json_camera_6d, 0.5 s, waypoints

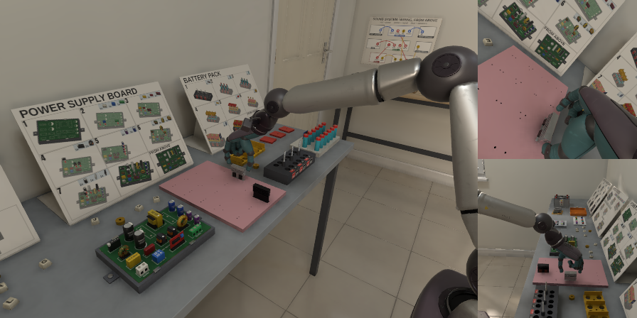R -1 14 880, -2 89 45, -80 -29 53, 40, tips 14 9 124, 15 84 126, 6 44 74, -10 41 66, -21 39 60. Base. Camera 1251, 2 -89 -45
{"arm": {"position": [-0.001, 0.014, 0.880], "rotation": [-0.605, 0.346, -0.717, -0.796, -0.287, 0.533], "gripper": 0.040, "thumb": [0.014, 0.009, 0.124], "index": [0.015, 0.084, 0.126], "middle": [0.006, 0.044, 0.074], "ring": [-0.010, 0.041, 0.066], "little": [-0.021, 0.039, 0.060]}, "base": [0.000, 0.000, 0.000]}

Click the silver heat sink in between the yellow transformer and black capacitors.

{"arm": {"position": [-0.002, 0.022, 0.884], "rotation": [-0.604, 0.347, -0.718, -0.797, -0.288, 0.532], "gripper": 0.033, "thumb": [0.015, 0.014, 0.125], "index": [0.015, 0.080, 0.126], "middle": [0.006, 0.044, 0.074], "ring": [-0.010, 0.041, 0.066], "little": [-0.021, 0.039, 0.060]}, "base": [0.000, 0.000, 0.000]}
